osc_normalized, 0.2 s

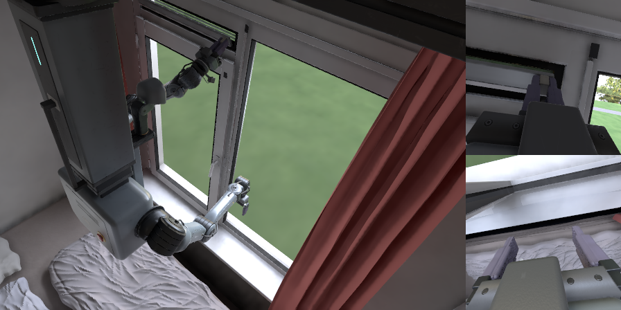R 626 -159 385, 0 0 -100, 0 -100 0, 94. L 648 74 1271, 89 0 46, 0 -100 0, 15. Camera -316 -695 1802, 61 40 -68, 63 -77 11

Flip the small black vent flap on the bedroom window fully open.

[0.000, 0.000, 0.000, 0.000, 0.000, 0.000, -1.00, -0.011, -0.006, -0.040, 0.001, -0.226, 0.000, 0.99]
